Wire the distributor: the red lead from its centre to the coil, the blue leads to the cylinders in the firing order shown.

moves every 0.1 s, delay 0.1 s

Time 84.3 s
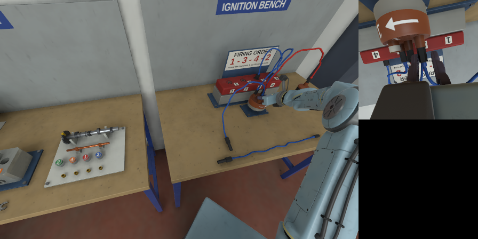C550 R613627396469556577407498464024e594555297

R500501500
hold
hold
R503496493
R505492484499500500500
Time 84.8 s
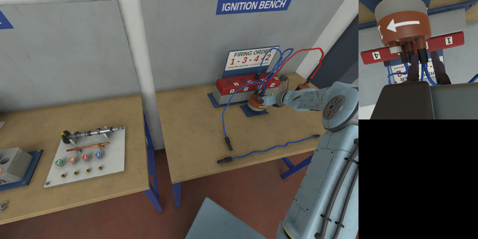C550 R614627396469556577407498464024e594555297

R500491472494501498500
R492495464488501496512
R478502461482501495500
R468510462477502494500
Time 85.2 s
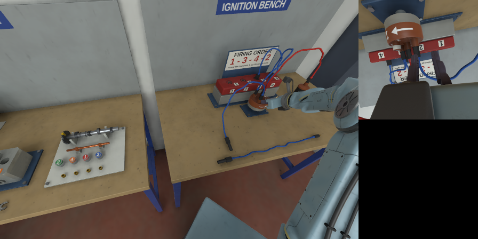C550 R612625383472566569406497465029e590547292

R461514464474502493500
R458515463473503492500
R459516464473503491500
R458516464473503491500
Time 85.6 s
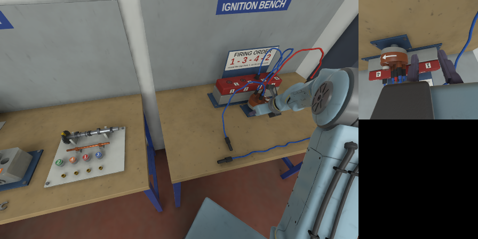C550 R595631367483590541405495470036e571539289

R459517465474503491500
R460518464474504491500
R462521468477503491500
R466524474481502492500
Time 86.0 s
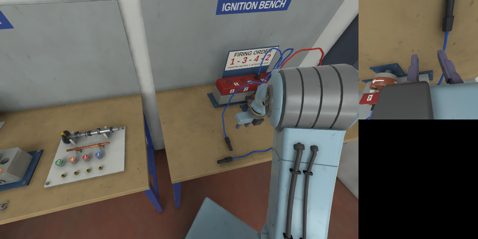C550 R578638352496600505403497476036e550539291

R473523481487502495500
R483516489494501498500
R493508495
R497503498
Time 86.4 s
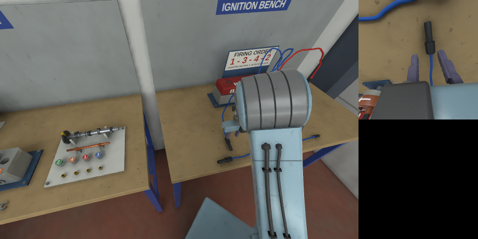C550 R568646345502599490402500478036e538543294

hold
hold
R497506502
R495513503499501500500
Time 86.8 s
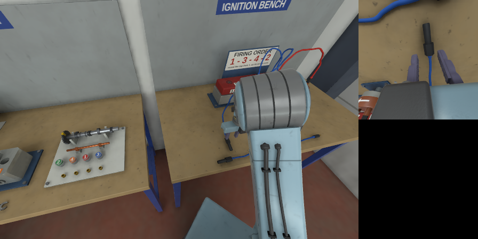C550 R568646344502599490402500478036e538543294

R494518503
R495519503
R497516502
R499511502
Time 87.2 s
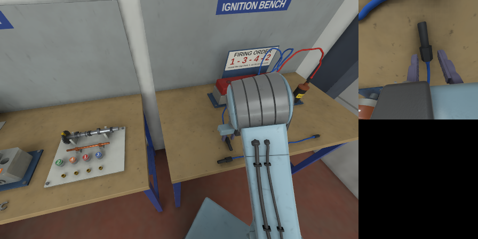C550 R566654346502599488402499479036e536547298

R500505501
hold
hold
R500500500500500500464
hold
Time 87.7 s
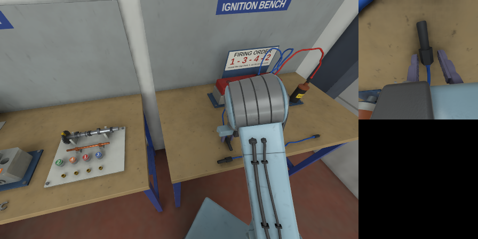C550 R566656346502599489402499479036e536549300

hold
hold
hold
hold
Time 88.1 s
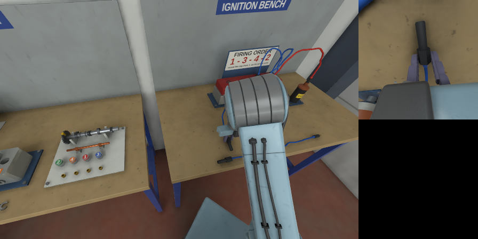C550 R566656346502599489402499479023e536549300

hold
hold
R501492503501501499500
R503483508503502498500
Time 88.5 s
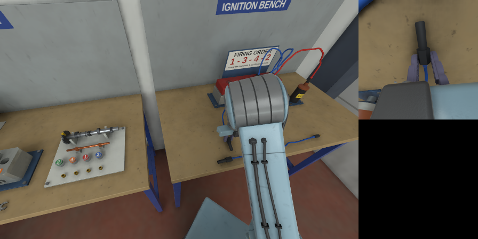C550 R566656346502599489402499479022e536549300

R507473518509504497500
R511468530514505495500
R515466540519507494500
R518469545522509493500
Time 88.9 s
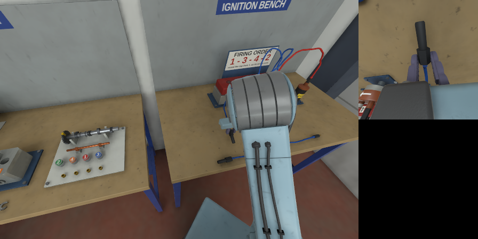C550 R569646354506600501401506485022e535545296

R520470548524509494500
R519471548524509495500
R521470548525509495500
R520471548525508496500
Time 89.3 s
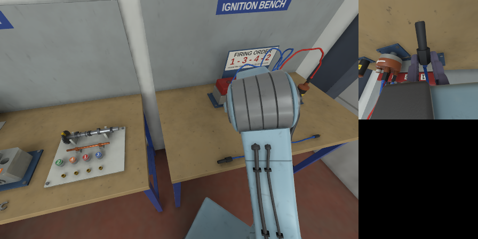C550 R577632374517593532402517503022e535544295

R520471548526507497500
R520471547526507497500
R520472548526507498500
R519474549526505499500
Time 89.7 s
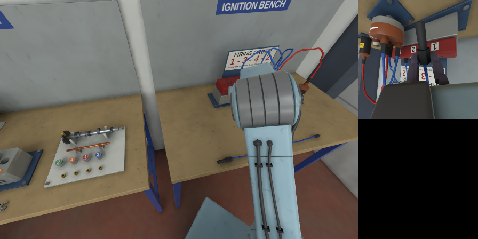C550 R586619395528574561404518521022e539546298

R520478547525504500500
R520482545524504500500e549513515
R520488547522503500500e546523520
R519495547518502501500
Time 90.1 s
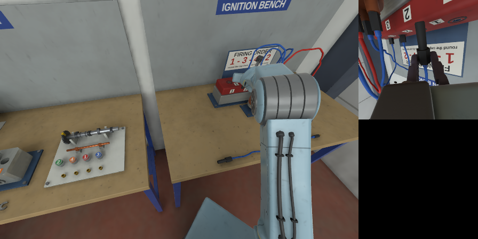C550 R594610416534547582406509534022e554551304

R516500538512501501500
R512503526506500500500
R506503514
hold
